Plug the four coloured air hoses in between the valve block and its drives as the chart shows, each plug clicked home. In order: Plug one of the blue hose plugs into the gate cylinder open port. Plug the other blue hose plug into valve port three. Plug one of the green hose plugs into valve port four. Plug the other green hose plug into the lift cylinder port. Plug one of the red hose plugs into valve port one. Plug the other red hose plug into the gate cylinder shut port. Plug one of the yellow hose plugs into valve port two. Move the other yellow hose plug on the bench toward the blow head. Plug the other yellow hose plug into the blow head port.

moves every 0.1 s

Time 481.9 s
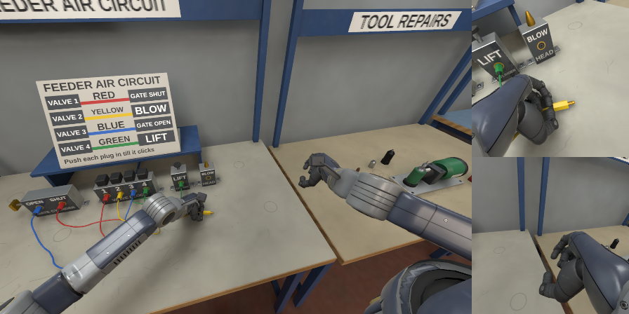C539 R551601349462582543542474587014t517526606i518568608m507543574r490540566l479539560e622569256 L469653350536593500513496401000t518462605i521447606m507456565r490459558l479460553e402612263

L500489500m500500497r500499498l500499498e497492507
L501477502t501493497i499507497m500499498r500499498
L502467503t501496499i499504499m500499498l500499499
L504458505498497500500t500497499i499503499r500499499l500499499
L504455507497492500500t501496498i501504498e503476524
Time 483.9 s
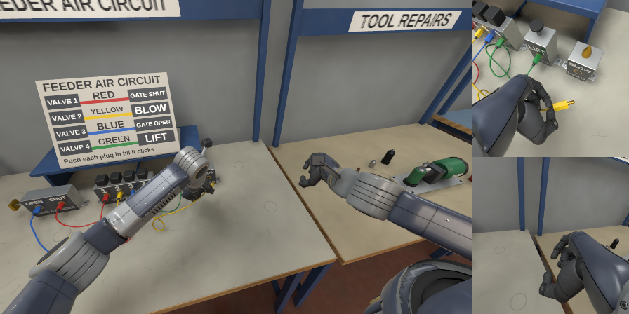C540 R551601349462582543542474587014t517526606i518568608m507543574r490540566l479539560e622569256 L476633358549586516584459463000t517463606i519446607m507455563r490457556l478458551e420600285

L502501501498483494500
L502502501499483494500e508500503
L502502501499483494500
L502501501499482494500
L502501500499482494500
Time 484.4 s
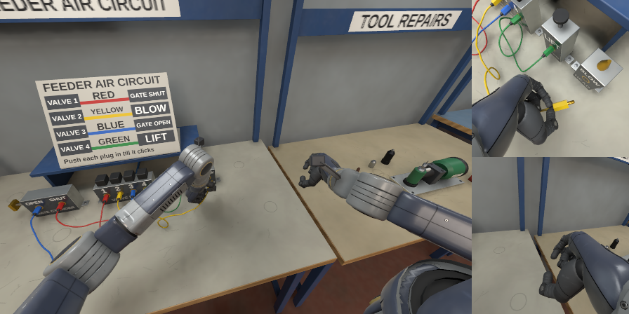C540 R551601349462582543542474587014t517526606i518568608m507543574r490540566l479539560e622569256 L477634360551581530586449493000t517463606i519446607m507455563r490457556l478458551e425601286

L503502500500483493500
L503502501500483493500
L503502501501483494500
L502503502501484494500
L501508505501486495500
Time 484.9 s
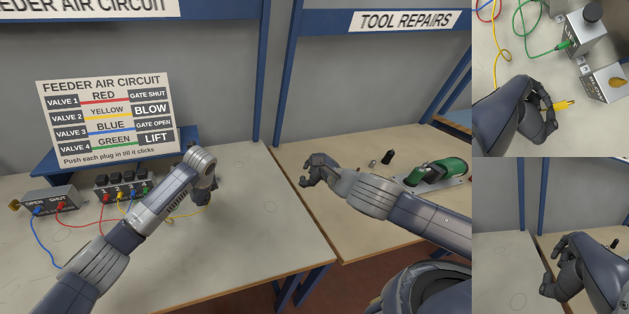C540 R551601349462582543542474587014t517526606i518568608m507543574r490540566l479539560e622569256 L479635362548574547577439518000t517463606i519446607m507455563r490457556l478458551e429604286

L500513508501488496500e506501500
L499515509501491497500e504501500
L498513508501493498500
L499508504
L499502501501499499500
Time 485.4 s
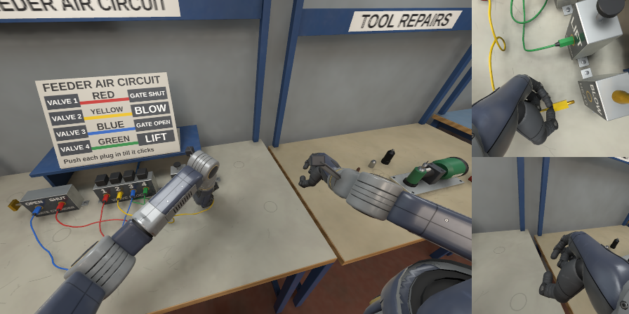C540 R551601349462582543542474587014t517526606i518568608m507543574r490540566l479539560e622569256 L479642366544572553572436527000t517463606i519446607m507455563r490457556l478458551e432605286

hold
hold
hold
L499499502498501500500
L497499505496501499500
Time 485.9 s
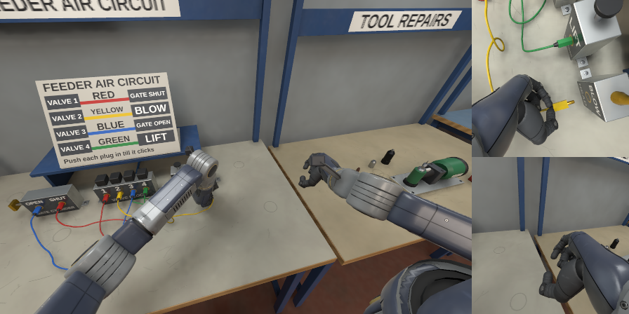C540 R551601349462582543542474587014t517526606i518568608m507543574r490540566l479539560e622569256 L478642367545573552571436528000t517463606i519446607m507455563r490457556l478458551e432604286

L496499507495501498500
L496499509495502498500
L497499509496502499500
L497499507
L498499505
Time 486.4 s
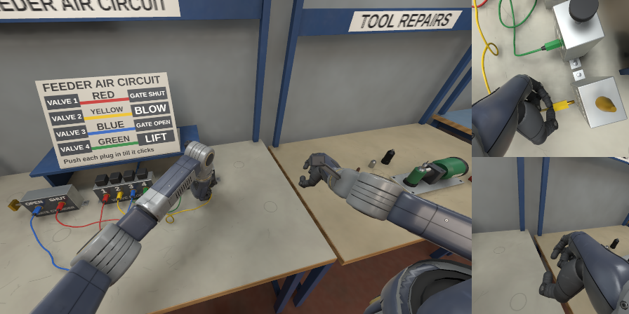C540 R551601349462582543542474587014t517526606i518568608m507543574r490540566l479539560e622569256 L477642372548575546571436531000t517463606i519446607m507455563r490457556l478458551e435599290

L498499504
L498499504
L498499503
L498499503
L498499503
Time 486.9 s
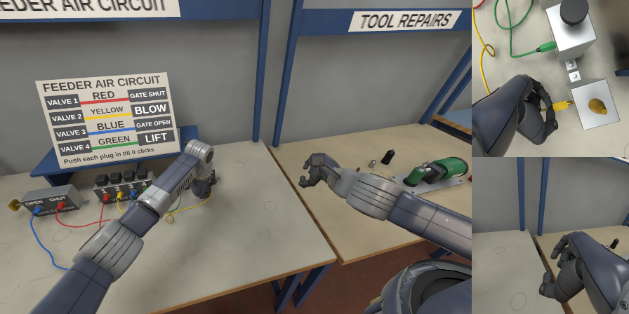C539 R551601349462582543542474587014t517526606i518568608m507543574r490540566l479539560e622569256 L476642374548575546571436531000t517463606i519446607m507455563r490457556l478458551e437598291

Lt501494498i500505498
Lt501493497i500506497
Li501507496
Lt502492496i502508496
Lt502490495i502510495
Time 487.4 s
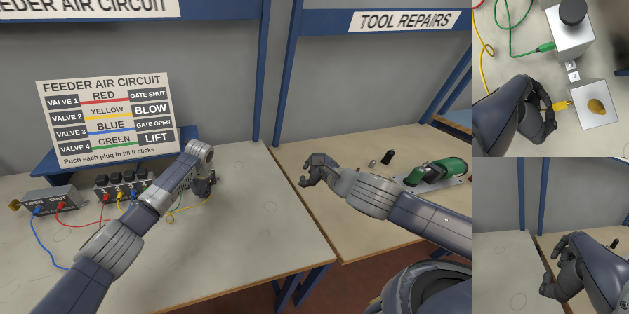C539 R550601349462582543542474587014t517526606i518568608m507543574r490540566l479539560e622569256 L476642375548575546571436531000t517462606i520446608m507455563r490457556l478458551e437597291

L498499501
L498498503i501510494
L498498505
L497498507
L497498507
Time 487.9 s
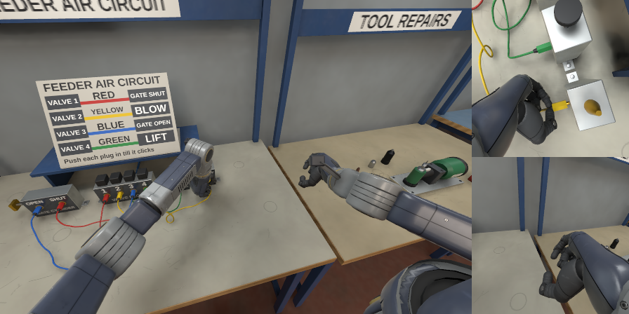C539 R550601349462582543542474587014t517526606i518568608m507543574r490540566l479539560e622569256 L476642376548575545571436531000t516461606i519446608m507455563r490457556l478458551e438596292

L496497509
L496497511
L495497511
L496497508
hold
